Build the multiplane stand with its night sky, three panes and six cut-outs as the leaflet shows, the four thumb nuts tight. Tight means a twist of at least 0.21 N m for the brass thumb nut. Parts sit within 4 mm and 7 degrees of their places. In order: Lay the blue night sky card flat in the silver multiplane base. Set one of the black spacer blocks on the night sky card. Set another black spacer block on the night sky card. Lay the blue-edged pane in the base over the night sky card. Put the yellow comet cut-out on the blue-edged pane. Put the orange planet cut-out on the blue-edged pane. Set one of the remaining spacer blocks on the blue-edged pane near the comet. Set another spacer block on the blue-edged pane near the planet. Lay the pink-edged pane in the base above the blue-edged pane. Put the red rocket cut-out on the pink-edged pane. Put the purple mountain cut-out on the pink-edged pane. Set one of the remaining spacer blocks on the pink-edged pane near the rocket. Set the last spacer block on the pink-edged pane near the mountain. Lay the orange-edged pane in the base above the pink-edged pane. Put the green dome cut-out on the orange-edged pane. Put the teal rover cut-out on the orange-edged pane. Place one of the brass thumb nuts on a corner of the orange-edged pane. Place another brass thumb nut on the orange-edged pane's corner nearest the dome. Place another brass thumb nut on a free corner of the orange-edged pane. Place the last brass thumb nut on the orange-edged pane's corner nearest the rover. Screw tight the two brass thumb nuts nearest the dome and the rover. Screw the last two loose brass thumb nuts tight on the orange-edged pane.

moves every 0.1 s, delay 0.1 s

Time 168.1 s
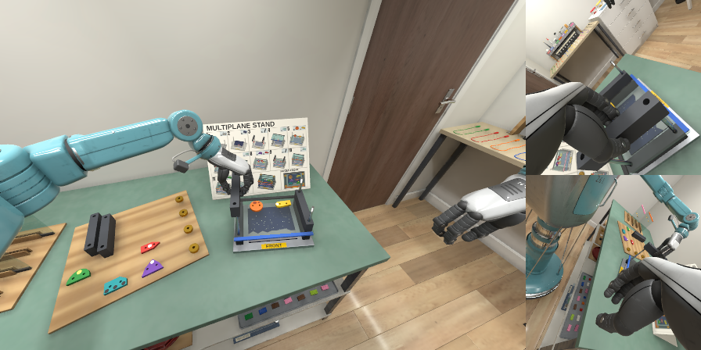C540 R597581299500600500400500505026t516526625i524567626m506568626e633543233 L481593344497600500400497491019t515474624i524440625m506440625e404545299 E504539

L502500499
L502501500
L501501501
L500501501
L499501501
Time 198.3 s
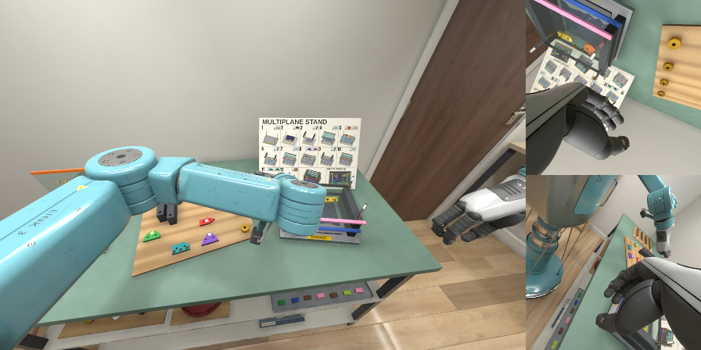C540 R597582299500600500400500505026t516526625i524567626m506568626e633544233 L492575341428513568438444445020t515470624i524437626m506435626e445550307 E504539

L472493518508479482500e485485501
L472496519508479482500e485490500
L473498519508479482500e486495500
L474498518508478482500e488496500
L474499517508479482500e487497499
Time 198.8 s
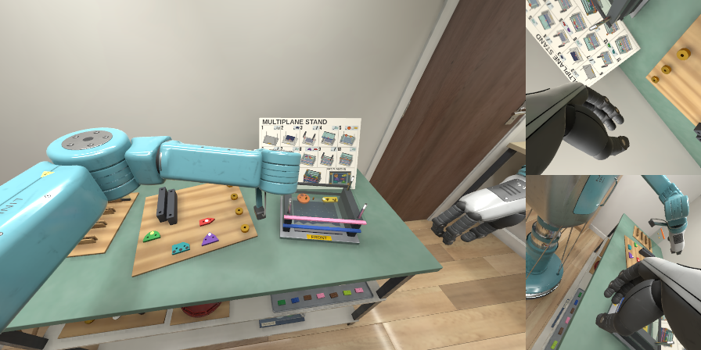C540 R597582299500600500400500505026t516526625i524567626m506568626e633544233 L477573350414533538453473416020t515470624i524437626m506435626e437542308 E504539

L474499515509479482500e487496499
L474501513509479482500e488495499
L475502511509479483500e489495499
L476501509509478483500e488494498
L475502506509478483500e487495498
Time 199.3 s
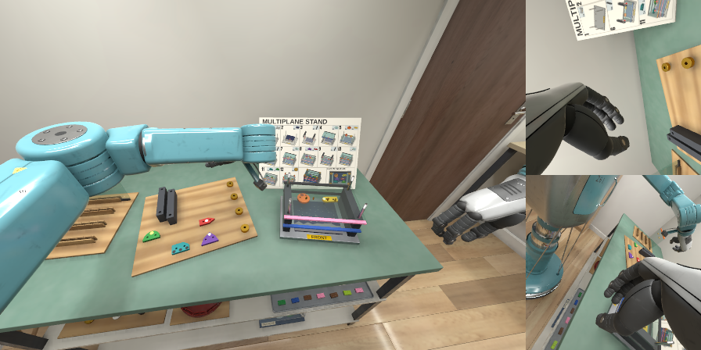C540 R597582299500600500400500505026t516526625i524567626m506568626e633544233 L463574356419557511486499401020t515470624i524437626m506435626e430540307 E504539

L475502505509479483500e484495497
L476503503509479483500e485495497
L476503501509478483500e483495496
L477504500510478484500e482497495
L478504500510478484500e483497495
